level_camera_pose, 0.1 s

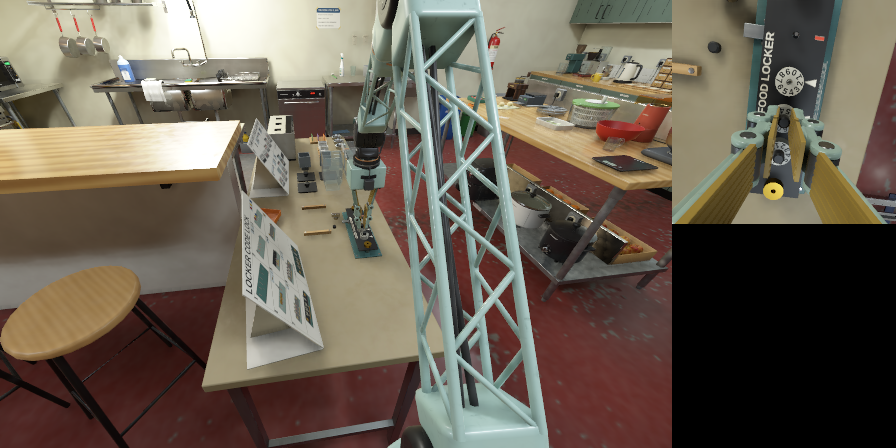R 100 610 853, 0 100 0, 99 0 14, 13. Base. Head -31 36. Camera 680, 0 59 81, 100 0 0
R525652463500600500599500514013 B500500500 E500500

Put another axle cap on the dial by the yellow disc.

R525652463500600500599500514026
